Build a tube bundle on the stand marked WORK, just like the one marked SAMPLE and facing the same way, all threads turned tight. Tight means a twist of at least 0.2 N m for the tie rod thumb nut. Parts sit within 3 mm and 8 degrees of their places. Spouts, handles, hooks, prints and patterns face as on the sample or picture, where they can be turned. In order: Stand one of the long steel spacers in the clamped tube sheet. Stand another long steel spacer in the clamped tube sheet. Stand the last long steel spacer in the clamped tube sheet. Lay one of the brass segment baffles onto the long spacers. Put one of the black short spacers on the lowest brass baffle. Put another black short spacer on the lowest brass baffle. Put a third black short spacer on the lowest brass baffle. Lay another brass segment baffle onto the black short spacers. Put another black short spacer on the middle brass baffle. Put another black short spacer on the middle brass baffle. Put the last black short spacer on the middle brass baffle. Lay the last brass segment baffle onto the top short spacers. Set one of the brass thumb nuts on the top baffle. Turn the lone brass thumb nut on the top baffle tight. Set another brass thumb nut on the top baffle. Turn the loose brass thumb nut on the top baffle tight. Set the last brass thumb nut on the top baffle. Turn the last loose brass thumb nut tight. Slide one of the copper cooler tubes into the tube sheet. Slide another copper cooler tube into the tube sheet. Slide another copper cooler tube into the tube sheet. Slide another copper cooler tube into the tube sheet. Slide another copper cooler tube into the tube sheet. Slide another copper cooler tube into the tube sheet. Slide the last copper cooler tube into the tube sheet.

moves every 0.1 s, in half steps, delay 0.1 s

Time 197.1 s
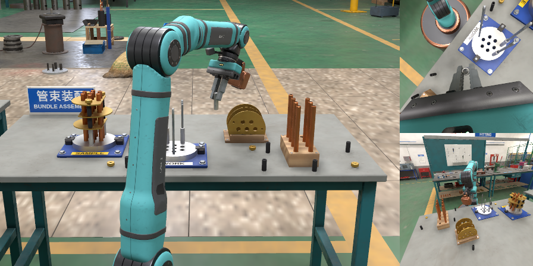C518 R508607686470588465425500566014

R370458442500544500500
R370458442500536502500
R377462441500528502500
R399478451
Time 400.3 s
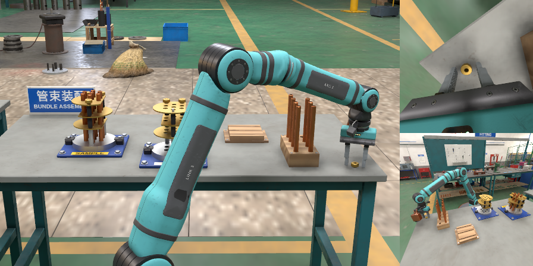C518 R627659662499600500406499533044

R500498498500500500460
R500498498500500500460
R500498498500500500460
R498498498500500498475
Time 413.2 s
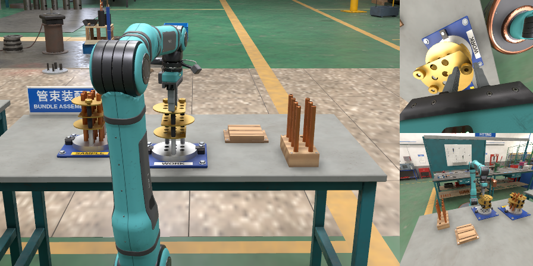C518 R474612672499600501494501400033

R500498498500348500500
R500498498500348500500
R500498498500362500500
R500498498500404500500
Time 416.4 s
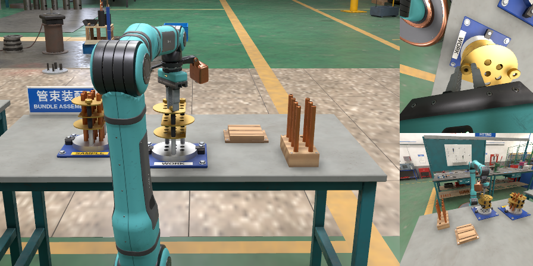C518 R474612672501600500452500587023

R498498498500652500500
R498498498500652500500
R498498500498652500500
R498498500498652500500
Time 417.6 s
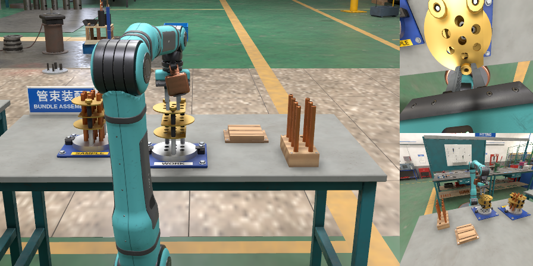C518 R474612671500600498600500509023

hold
R500498498
hold
hold
hold
R500498498500500500500
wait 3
R500498498500500500510
hold
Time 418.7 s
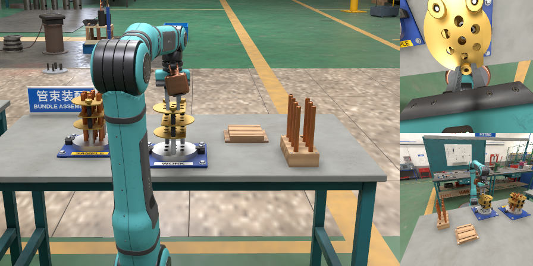C518 R474612671500600498600500509023

R500498498500498500500
R500498498500462500500
R500498500500418500500
R500498500500380500500
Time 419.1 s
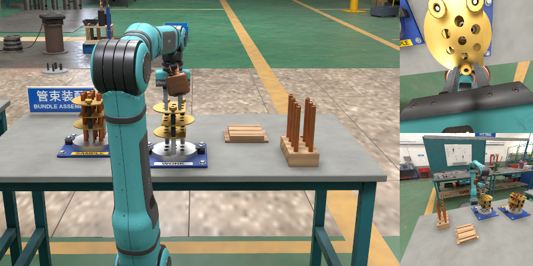C518 R474612672500600498599500513033

R500498500500360500500
R500498498502352500500
R500498498502348500500
R500498498502348500500
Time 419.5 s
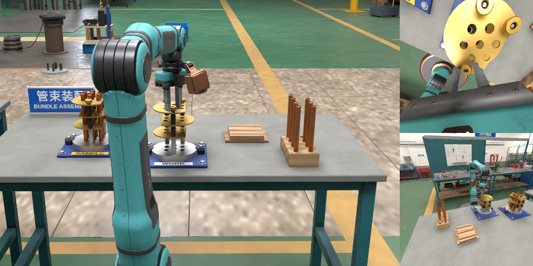C518 R474612672501600498568501574033

R500498498500348500500
R500498498500348500500
R500498498500348500500
R500498498502350500500
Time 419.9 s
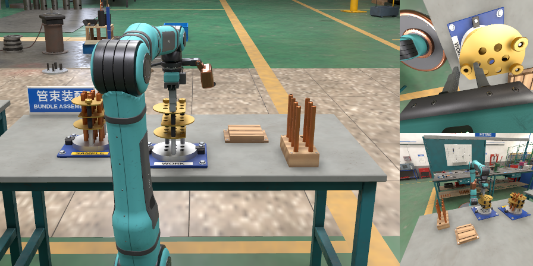C518 R474612672501600499491501600033

R500498498502350500500
R500498498502350500500
R498498498502352500500
R498498498500354500500
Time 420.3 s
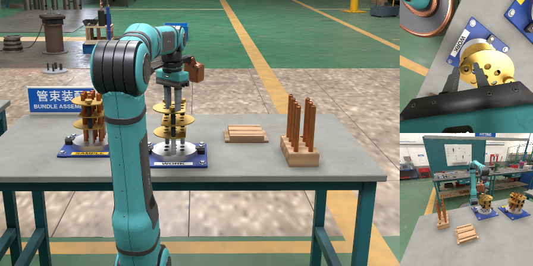C518 R474612672501600501420501560033

R498498498500356500500
R500498500500356500500
R500498500500356500500
R500498498500354502500
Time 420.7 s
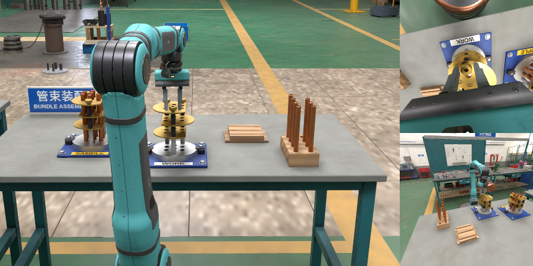C518 R474612672501600501401501485033

R498498498500352502500
R498498498500350502500
R500498498500350500500
R500498498500350500500
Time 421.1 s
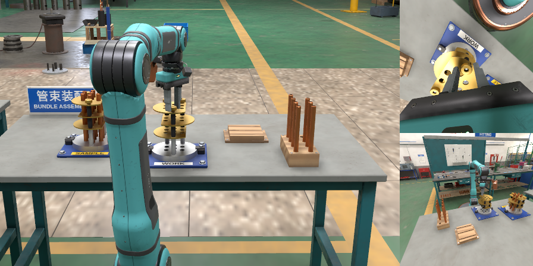C518 R474612672499600501434500424033

R500498498500348500500
R500498498500348500500
R500498498500348500500
R501498496500348500500
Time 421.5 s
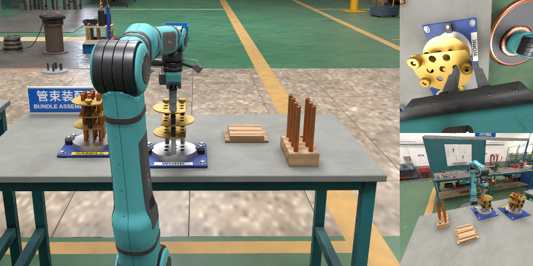C518 R474612672499600500522500402033

R501498496500348500500
R500498498500374500500
R500498498500418500500
hold
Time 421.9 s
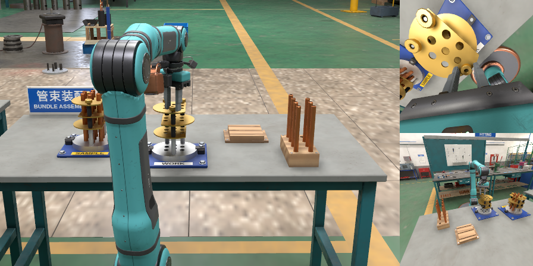C518 R474612672499600499586501448033

hold
R498496498500496500467
hold
hold
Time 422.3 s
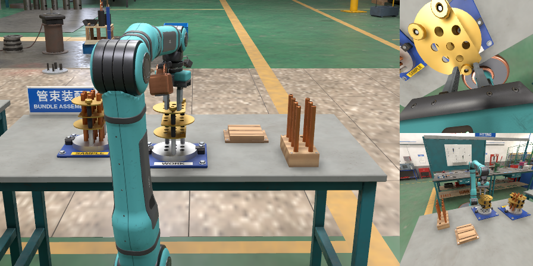C518 R474612672499600499593501464030

hold
R500498498500524500500
R498498498500570500500
R498498498500612500500
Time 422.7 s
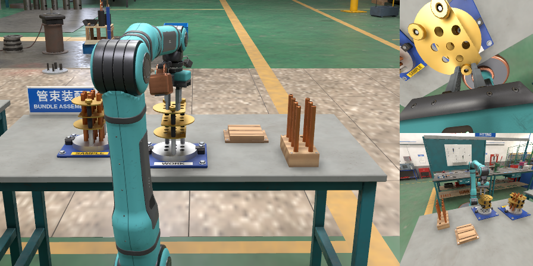C518 R474612672499600499593501464025

R498498498500636500500
R498498498500646500500
R498498500500650500500
R498498500500652500500
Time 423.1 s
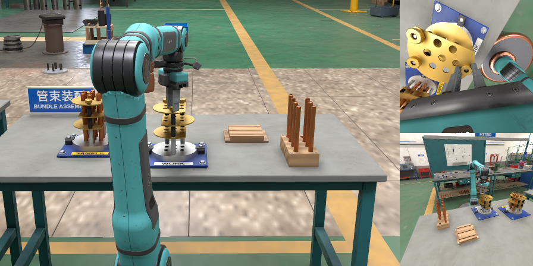C518 R474612672499600500550501414025

R498498500500652500500
R498498500500652500500
R498498500500652500500
R500498500502650500500
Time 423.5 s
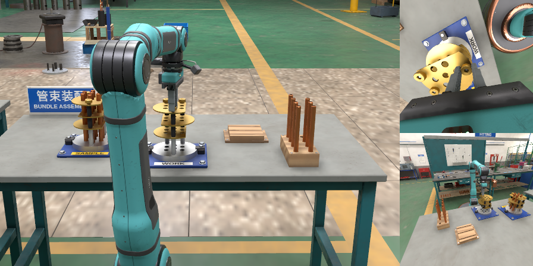C518 R474612672499600501470500405025

R500498500502648500500
R500498500502648500500
R500498500502646500500
R500498500502646500500
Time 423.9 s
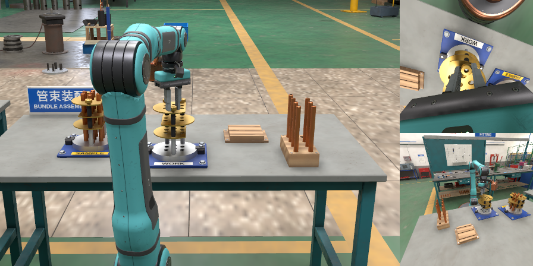C518 R474612672500600501415500447025

R500498500502646500500
R500498500502646500500
R500498500502648498500
R500498500500650498500
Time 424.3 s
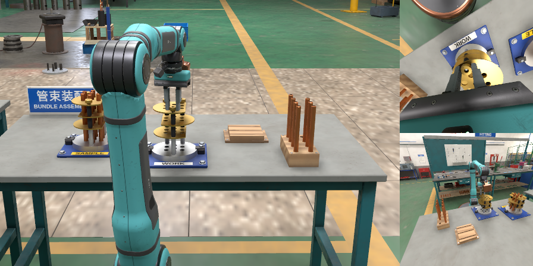C518 R474613672501600501406500534025

R500498500500652498500
R502498500500652498500
R502498500500652498500
R502498500500652500500
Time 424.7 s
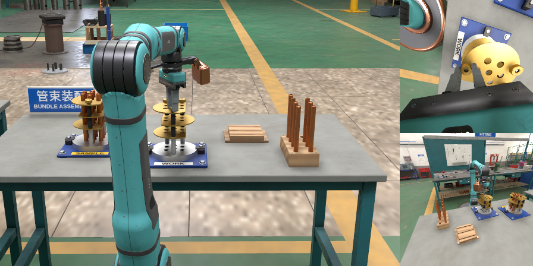C518 R474613672501600500461500592025

R500498498500652500500
R500498498500652500500
R500498498498652500500
R500498498498652500500
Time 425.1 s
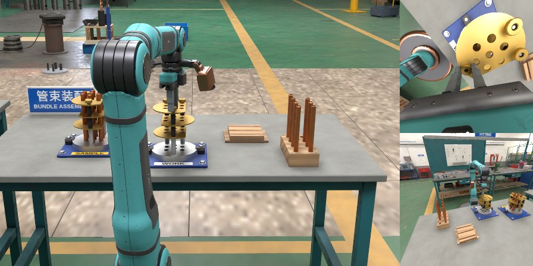C518 R474613672501600499542500591025

R500498498498652500500
R500498498500638500500
R500498498500596500500
R500498498500552500500
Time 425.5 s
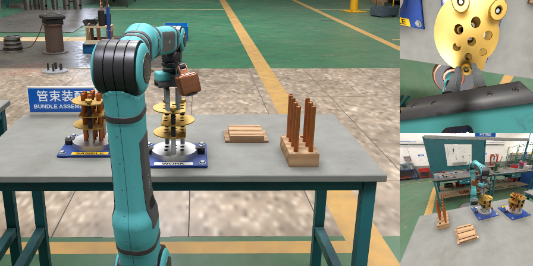C518 R474613672500600499595500531025

hold
hold
hold
hold
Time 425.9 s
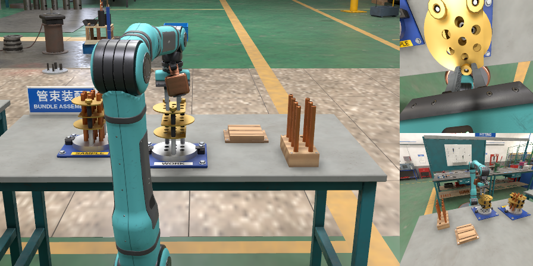C518 R474613672500600499600500509025

R500498498500500500510
R500498498500500500508
hold
hold
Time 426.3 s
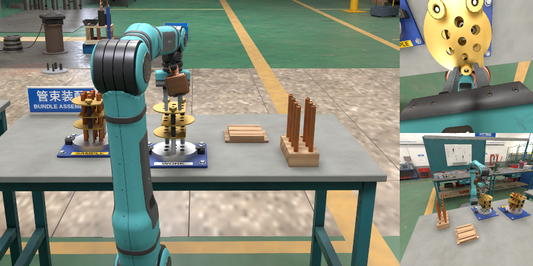C518 R474613672500600499600500509033

R498498498500488500500
R500498498500446500500
R500498498500402500500
R500498498500370500500
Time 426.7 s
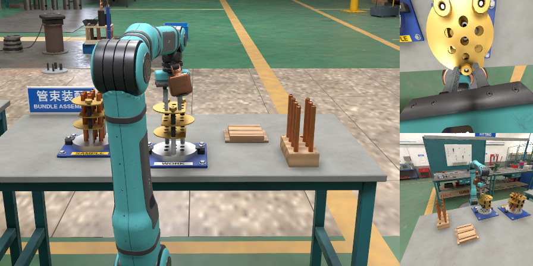C518 R474613672500600499599500517033

R500498498500356500500
R500498498500350500500
R500498498500348500500
R500498498500348500500
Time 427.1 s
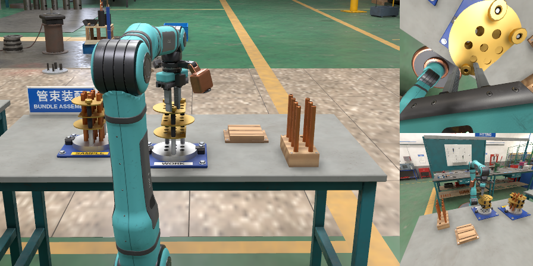C518 R474613672501600499553501585033

R500498498502348500500
R500498498502348500500
R500498498502348500500
R500498498500350500500
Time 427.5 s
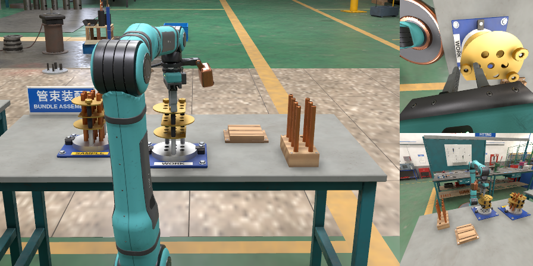C518 R474613672501600500472501596033

R500498498500350500500
R500498498500352500500
R500498498502354500500
R498498498502354500500
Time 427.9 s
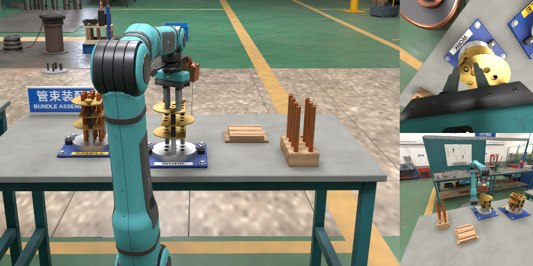C518 R474613672501600500411501545033

R498498498502356500500
R498498498500356500500
R500498498500356500500
R500498498500354502500
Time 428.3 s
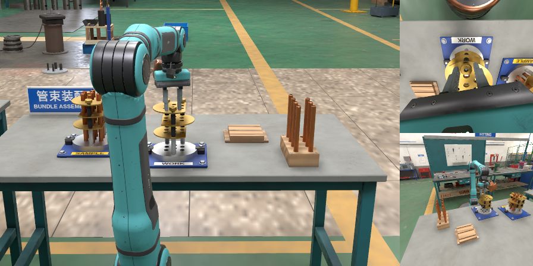C518 R474613672501600502405501468033

R500498498500352502500
R500498498500350502500
R500498498500348500500
R500498498500348500500
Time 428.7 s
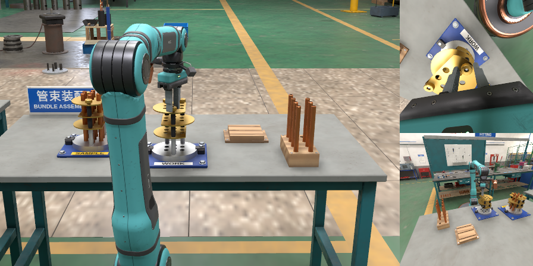C518 R474613672499600501458500409033

R498498498500348500500
R498498498500348500500
R500498498500348500500
R500498498500348500500
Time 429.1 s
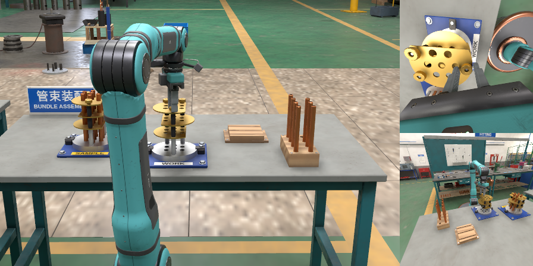C518 R474613672498600500540501408033

R500498498500354500500
R500498498500390500500
hold
R500498498500472498500
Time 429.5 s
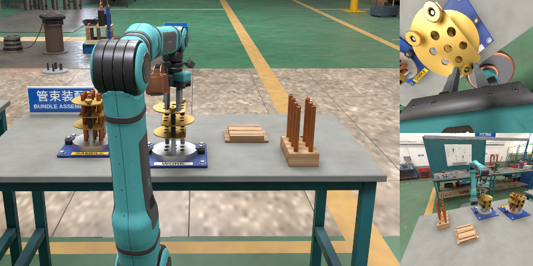C518 R474613672498600499588501453033

R500498498500490498467
hold
R498498498500500500500
hold
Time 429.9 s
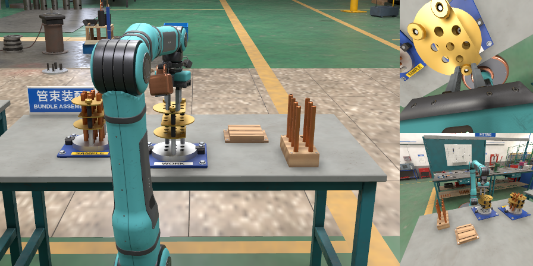C518 R474613672499600499594500465024

R498498498500506500500
R498498498500542500500
R498498498500588500500
R498498498500624500500
R498498498500642500500
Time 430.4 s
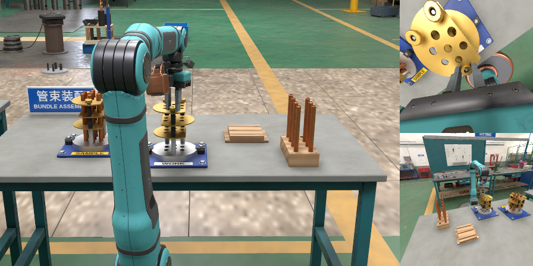C518 R474613672499600499586500448024

R498498498500650500500
R498498500500652500500
R498498500500652502500
R498498500502654500500
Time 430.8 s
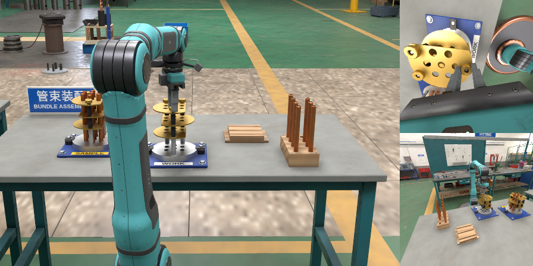C518 R474613672499600500524500403024

R498498500502654500500
R498498500502654500500
R498498500502650500500
R500498502502648500500
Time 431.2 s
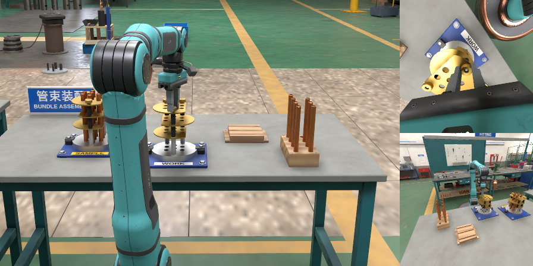C518 R474613672499600500444500417024

R500498502502648500500
R500498502502648498500
R500498500502646498500
R500498500502646498500
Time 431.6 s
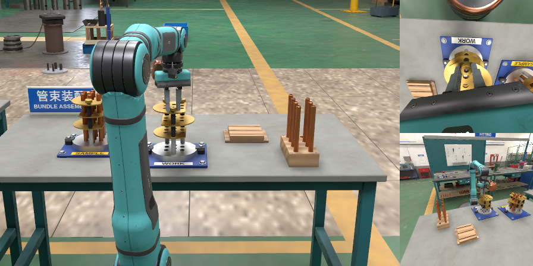C518 R474613672500600501401500483024

R500498498500646500500
R500498498500650500500
R500498498500650500500
R500498498500652500500
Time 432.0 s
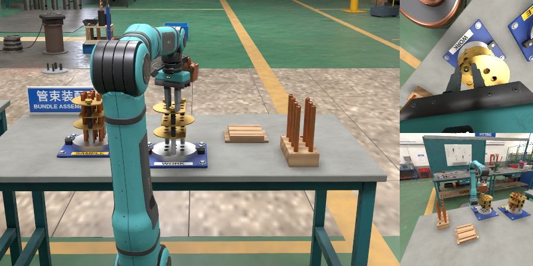C518 R474613672501600501419500559023

R500498498500652500500
R498498498500654500500
R498498498500654500500
R498498498500652500500
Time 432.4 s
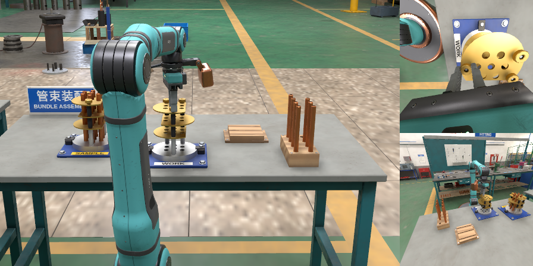C518 R474613672501600500489500599023

R498498500500652500500
R498498500498652500500
R498498500498652500500
R498498500500652500500
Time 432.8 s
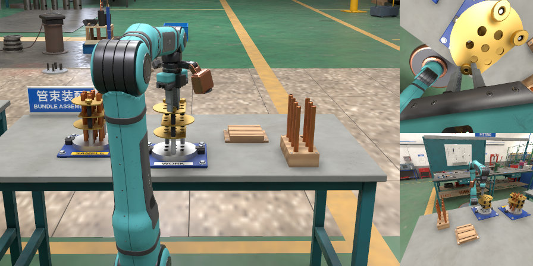C518 R474613672501600499558500582023

R498498500500624500500
R500498500500580500500
hold
hold
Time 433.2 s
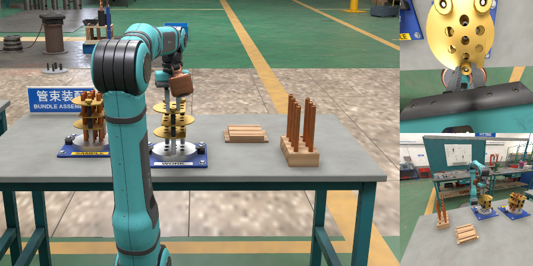C518 R474613671500600498598500519023

hold
hold
R500498498
hold
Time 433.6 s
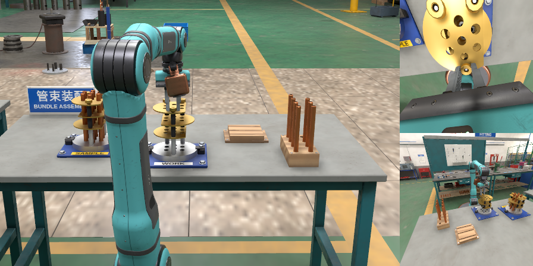C518 R474613671500600498600500509023

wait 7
R500498498500500500510
hold
hold
hold
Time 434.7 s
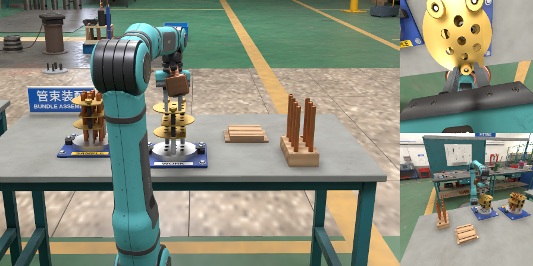C518 R474613671500600498600500509033

R500498498500488500500
R500498500500448500500
R500498500502406500500
R500498500502374500500
R500498498500362500500
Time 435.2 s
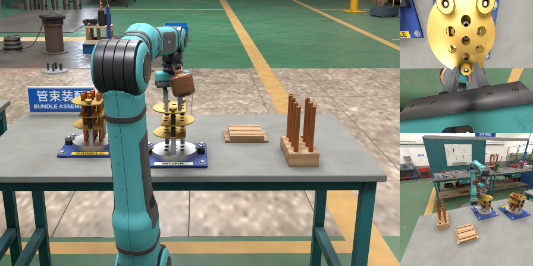C518 R474613672500600498595501530033

R500498498500356500500
R500498498500356500500
R500498498502356500500
R500498498502356500500
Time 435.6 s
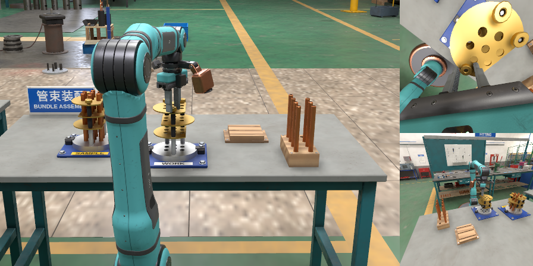C518 R474613672501600498548501588033

R500498498502354500500
R500498498500354500500
R500498498500354500500
R500498498502356500500
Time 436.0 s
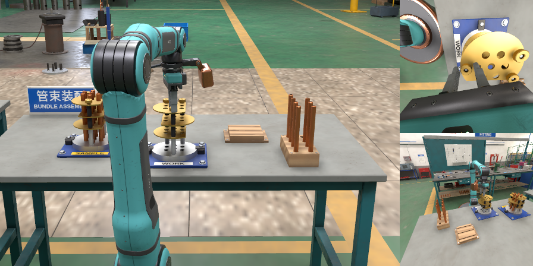C518 R474613672501600500470501595033

R500498500502356500500
R498498498502356500500
R498498498502354500500
R498498498500354500500
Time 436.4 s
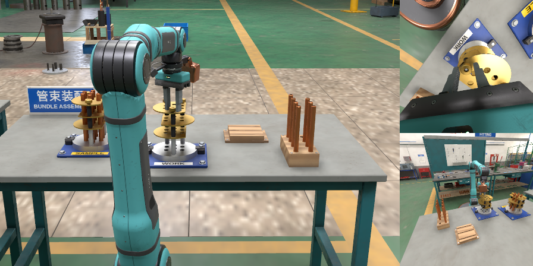C518 R474613672501600501411501546033

R500496498500356500500
R500498498500356500500
R500498498500356500500
R498498498500354502500
